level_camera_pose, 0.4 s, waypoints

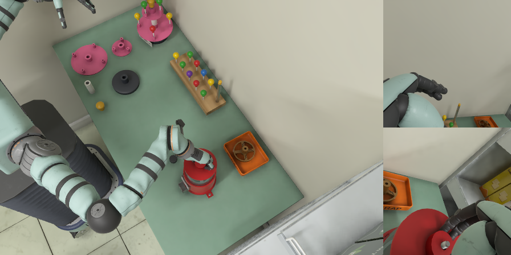R 28 1119 343, 0 100 -1, 94 0 -35, 35, tips 13 14 105, 18 62 105, 3 62 105. L -346 811 707, 51 53 -68, -81 2 -59, 81, tips 13 10 103, 18 -89 104, 3 -89 105. Camera 1335, 0 92 39, 100 0 0
R507780336500600499594500465035t500500500i500500500m500500500 L413703427551553432419502441081t500500500i500500500m500500500

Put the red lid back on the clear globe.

R507780336500600499594500465052t500493500i500510500m501509500 L414703427551553432419502441081
